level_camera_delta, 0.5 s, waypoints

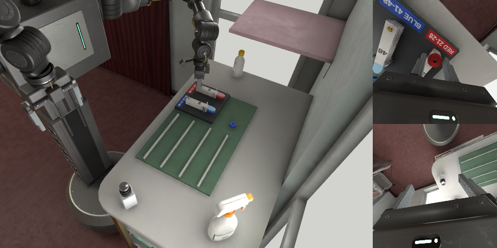R -338 548 487, 0 100 0, 63 0 78, 110. L 81 880 994, 0 100 0, 10 0 100, 40. Base. Camera 952, 2 77 64, 100 -2 0

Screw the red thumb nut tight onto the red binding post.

R500500500 L501500500500469500500 B500500500
